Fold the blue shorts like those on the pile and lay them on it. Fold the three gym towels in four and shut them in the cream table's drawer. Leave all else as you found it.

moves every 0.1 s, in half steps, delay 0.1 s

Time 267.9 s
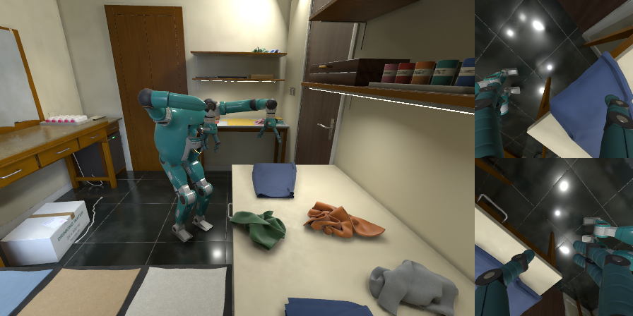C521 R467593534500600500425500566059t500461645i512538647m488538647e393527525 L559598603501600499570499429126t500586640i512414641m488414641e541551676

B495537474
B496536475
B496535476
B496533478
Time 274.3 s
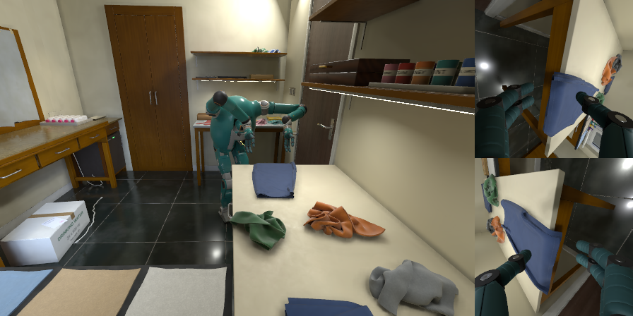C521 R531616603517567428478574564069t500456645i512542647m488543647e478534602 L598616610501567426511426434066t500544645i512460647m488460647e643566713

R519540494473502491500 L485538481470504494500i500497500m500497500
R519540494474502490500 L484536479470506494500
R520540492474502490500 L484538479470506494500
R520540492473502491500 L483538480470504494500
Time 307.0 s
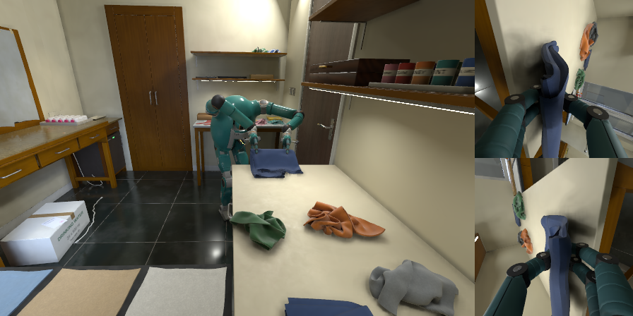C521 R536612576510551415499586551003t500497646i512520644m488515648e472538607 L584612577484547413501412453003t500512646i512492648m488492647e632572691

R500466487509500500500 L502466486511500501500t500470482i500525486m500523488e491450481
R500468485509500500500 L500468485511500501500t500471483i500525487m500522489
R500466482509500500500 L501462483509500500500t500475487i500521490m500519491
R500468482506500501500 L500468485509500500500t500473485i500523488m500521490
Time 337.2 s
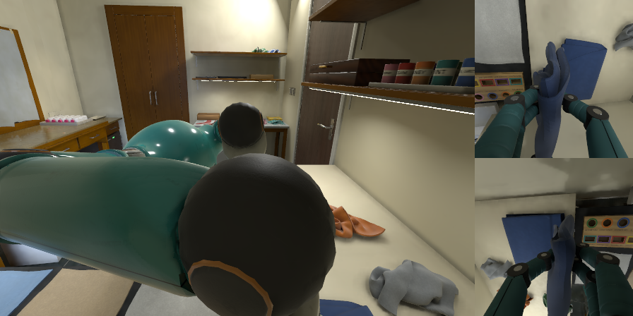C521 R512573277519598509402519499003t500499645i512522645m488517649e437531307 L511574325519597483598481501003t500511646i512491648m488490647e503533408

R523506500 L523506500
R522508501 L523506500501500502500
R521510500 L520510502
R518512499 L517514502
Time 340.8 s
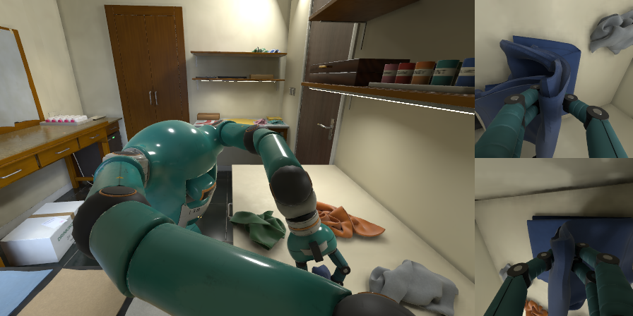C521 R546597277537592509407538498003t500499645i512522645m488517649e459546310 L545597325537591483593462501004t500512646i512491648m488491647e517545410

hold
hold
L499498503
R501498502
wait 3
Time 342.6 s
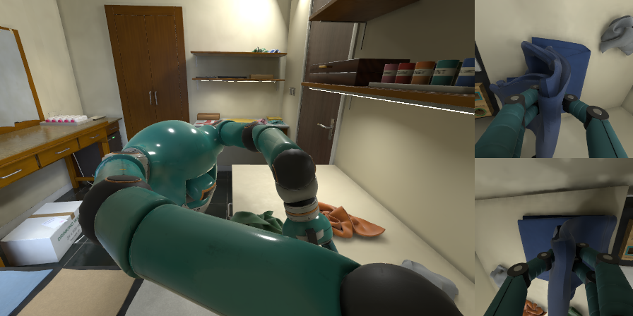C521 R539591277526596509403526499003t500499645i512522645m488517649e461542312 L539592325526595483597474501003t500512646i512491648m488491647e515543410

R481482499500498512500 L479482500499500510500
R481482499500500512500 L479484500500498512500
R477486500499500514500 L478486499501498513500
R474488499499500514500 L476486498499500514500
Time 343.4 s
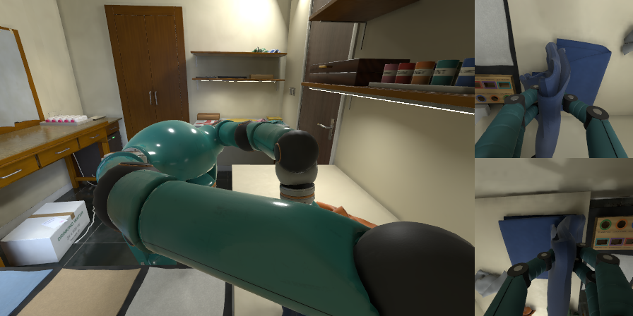C521 R528584277506599509400506498003t500499645i512522645m488517649e465538315 L528585325506598482600494502003t500511646i512491648m488491647e508542407

R475488501499500514500i500484494 L473488502499500514500
R477488500500500516500 L480490502500500512500e495496499
R477488500500500516500
R479490500500500512500
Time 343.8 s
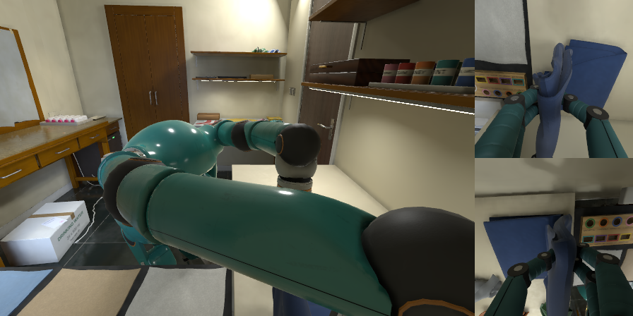C521 R523582277495599509400495499003t500500644i512522645m488517649e467537317 L522583326496598482600504502003t500511646i512491648m488491647e507541407

hold
hold
hold
hold
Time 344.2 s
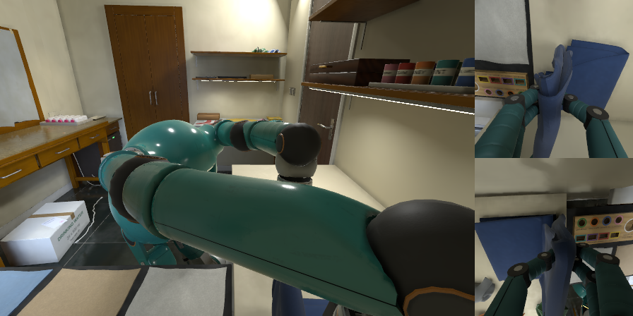C521 R520581277490599509401490499003t500500644i512522645m488517650e468537317 L522583326495598482600505501004t500511646i512491648m488491647e507541407

hold
hold
hold
hold
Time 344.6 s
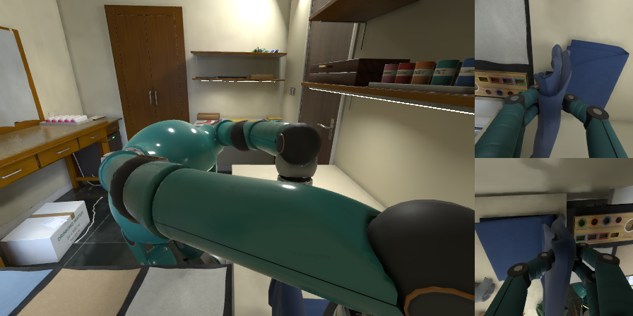C521 R520581277490599509401490499003t500500644i512522645m488517650e468537317 L522583326495598482600505502004t500511646i512491648m488491647e507541407

hold
hold
hold
hold
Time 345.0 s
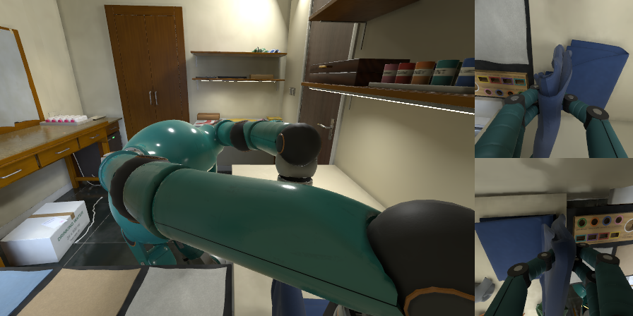C521 R520581277490599509401490499003t500500644i512522645m488517650e468537317 L522583326495598482600505502004t500511646i512491648m488491647e507541407

hold
hold
L498500501
hold
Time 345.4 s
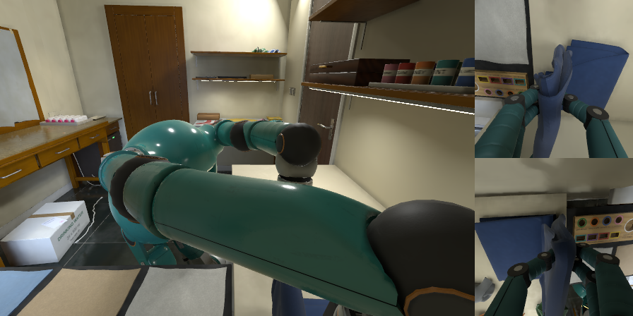C521 R520581277490599509401490499003t500500644i512522645m488517650e468537317 L522583326495598482600505502003t500511646i512491648m488491647e507541407

hold
R502504499 L500502500
R504510500499500498500 L500508500
R507514500500498496500 L502510499
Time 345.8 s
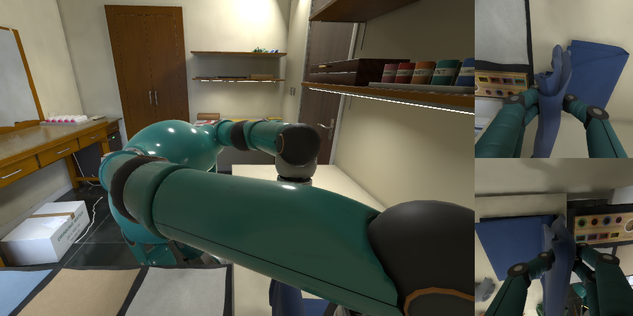C521 R520581277490599509401490499003t500500644i512522645m488517650e468537317 L522583326495598482600505502003t500511646i512491648m488491647e507542407

R507514500 L502510499
R507514500500500496500 L499510498e491508496
R508514502500500496500 L500510500e490508494
R507516500500500496500 L502512499e498508497
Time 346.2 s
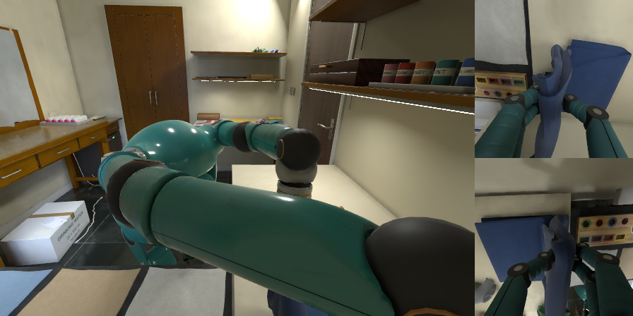C521 R522584277493599508400493498003t500500644i512522645m488517650e467538316 L522585325495598482600505502003t500511646i512491648m488491647e507543407

R509518499 L509516499e502510499
R512518500 L512518500
R512516500 L513518502500500500500
R512518500 L513518502
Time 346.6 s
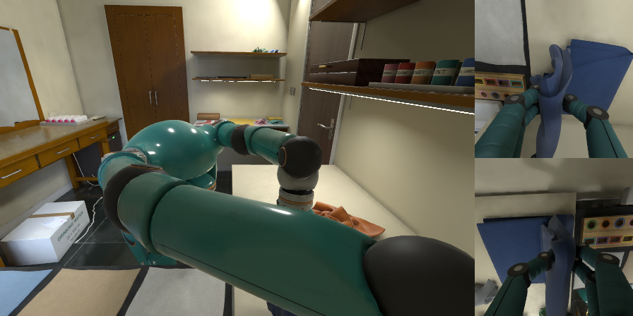C521 R524588277495600508400495498003t500500644i512522645m488517650e467540315 L523589325495598483600505502003t500511646i512491648m488491647e508545406

R512518500 L510516501
R514514501501500497500 L512514500499500498500e492512498
R516510500500500496500 L516510500500500496500
R517506502499500494500 L516508500500500493500
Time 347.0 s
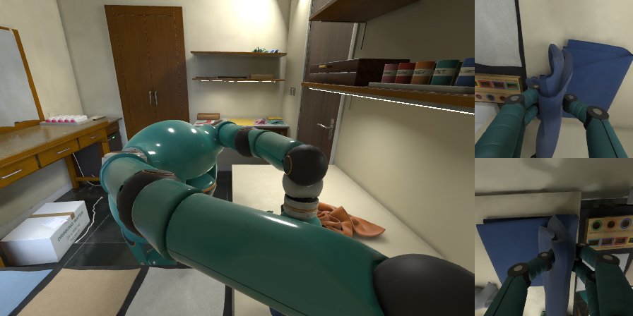C521 R527592277495600509400496498003t500500644i512522645m488517650e470542317 L526592325496598483600505502003t500511646i512491648m488491647e509547407

R518506499500500493500 L519506501500500493500
R518506499500500493500 L519506501500500493500
R519508501500500493500 L519506501500500493500
R519506501500500493500 L519506501500500493500
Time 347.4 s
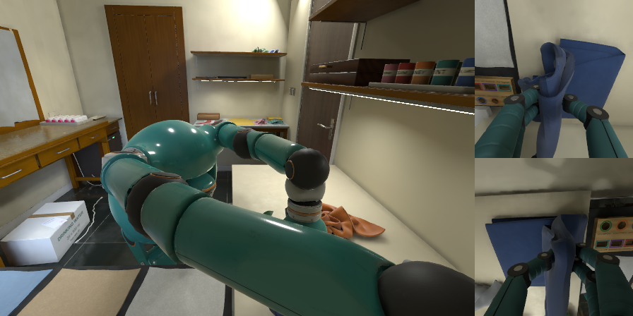C521 R530593277500600509400500498003t500500644i512522645m488517649e472544318 L530594325500599483600500501003t500511646i512491648m488491647e509548406

R519506501500500493500 L519506501500500493500
R519506501499500491500 L519506501500500493500
R517506502499500491500 L517506502500500493500
R516508500499500491500 L518508499499500491500e511502503
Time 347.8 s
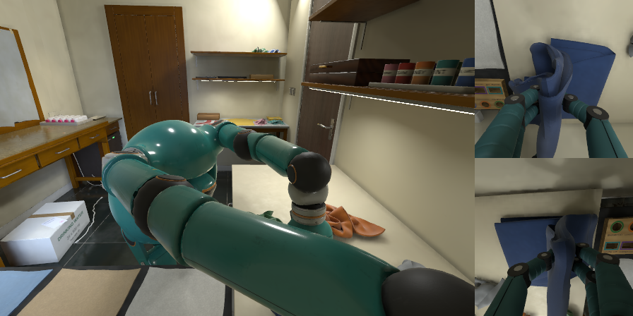C521 R535595277506599509400506499003t500500645i512522645m488517649e473545318 L534595326506598483600494501004t500512646i512491648m488491647e509549406

R518510499499500491500 L518510499501500490500e515500505
R519510501501500490500 L519510501500500488500e518500503
R519510501500500488500 L519508501500500488500e520500507
R519508501499500487500 L519508501500500488500e518498508
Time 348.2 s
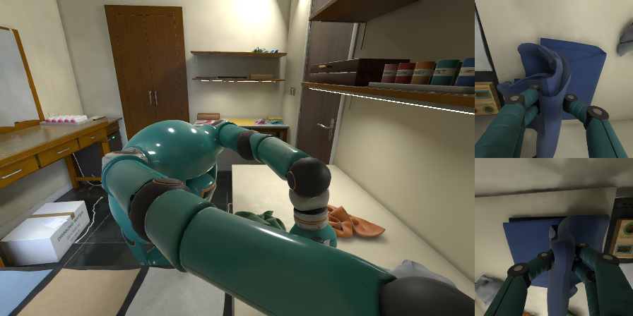C521 R539597277512599509401512499003t500499645i512522645m488517649e473546318 L538597326513598483599487501004t500512646i512491648m488491647e512549407

R519510501500500488500 L519512501500500488500
R519508501500500488500 L519508501500500488500
R519510501500500488500 L520508502500500488500
R512508500501500490500 L513508502
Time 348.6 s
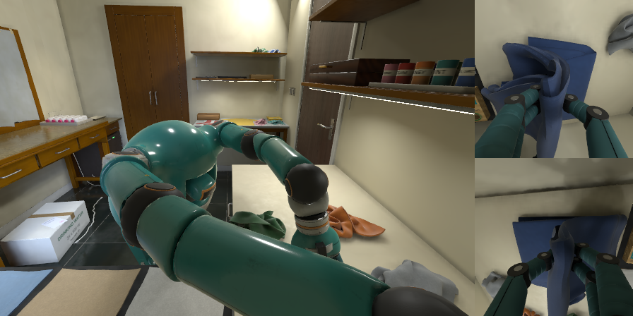C521 R544599277522597509402522499003t500499645i512522645m488517649e470547316 L543600326522596483597478501004t500512646i512491648m488491647e515549409

L504504500
R502500499 L502500499499500498500
hold
R501500502
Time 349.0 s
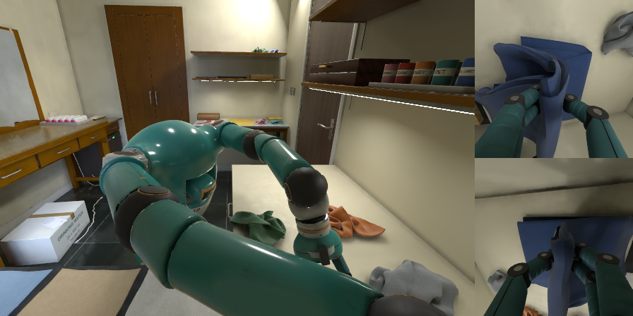C521 R545600277526596509403526499003t500499645i512521645m488517649e469548315 L545601325526595483597474501004t500512646i512491648m488491647e517549409

hold
R500498500
hold
hold
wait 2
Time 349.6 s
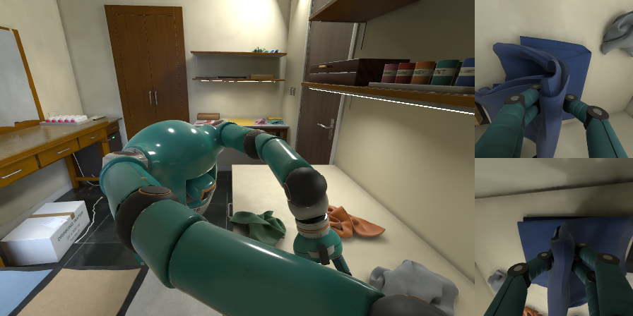C521 R546600277526596509403526499003t500499645i512521645m488517649e469548315 L545601325526595483597474501004t500512646i512491648m488491647e517549409

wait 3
R507506500500500496500e499498498 L507506500501500495500
R516512500499500491500e495500499 L514512501501500490500
R519514501500500488500 L519514501500500488500
R519516501500500488500 L520514502500500488500
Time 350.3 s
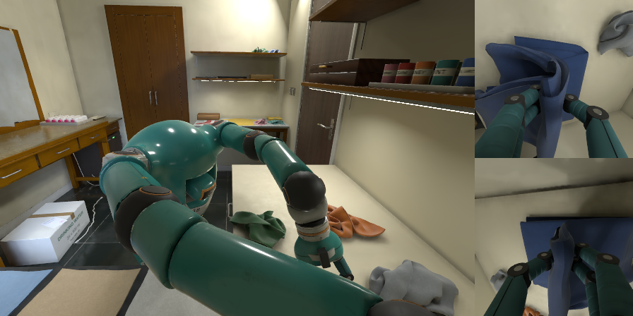C521 R548602278530595509405530499003t500499645i512521645m488517649e469548315 L547602326530594483595470501004t500512646i512491648m488491647e517550409

R519514501500500488500 L519514501500500488500
R518514499500500488500 L519514501500500488500
R518514499499500487500 L519514501500500488500
R518514499499500487500 L520514502500500488500
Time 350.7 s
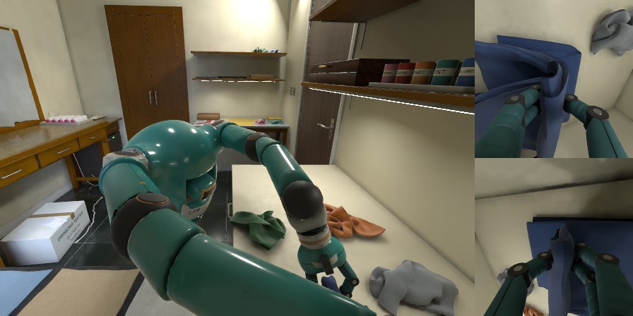C521 R552605278538592509408538499003t500499645i512521645m488517649e468550313 L551605326538591483592461501004t500512646i512492648m488491647e518551409

R517514502500500488500 L517514502500500488500
R517514502501500490500 L516512500499500491500
R516512500501500490500 L514512501500500493500
R516514500499500491500 L514512501499500491500
